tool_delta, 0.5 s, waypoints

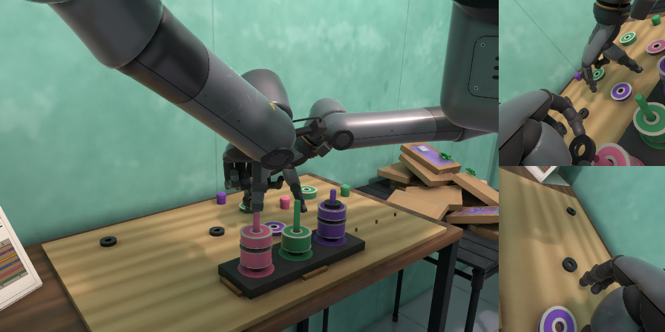R 57 372 880, 0 100 1, -98 0 20, 96, tips 17 -13 122, 29 104 124, 6 106 125, -13 40 67. L 3 291 694, 0 100 0, 27 0 -96, 16, tips 17 -24 107, 26 -68 109, 6 -45 65, -13 -42 58. Camera 447, 0 31 95, 100 0 0

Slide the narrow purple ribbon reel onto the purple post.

R505503516500500500477t500512502i499485501m500489500r500500500 L506507515500500500497t500499499i500504498m500500500r500500500
